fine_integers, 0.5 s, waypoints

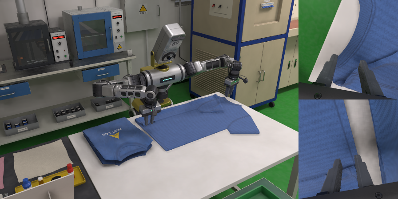R 342 -272 62, -21 1 -98, -4 -100 0, 24. L 292 374 58, -16 -4 -99, 25 -97 0, 40. Base. Camera 1539 -906 854, -79 43 -43, 49 87 -3
34160,-27196,6191,-31154,663,3322,2412,29199,37366,5787,30829,3965,-2615,3956,0,0,0

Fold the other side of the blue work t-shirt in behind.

34170,-27186,6200,-31156,665,3333,2412,29209,37357,5751,30827,3967,-2626,3956,2031,0,0
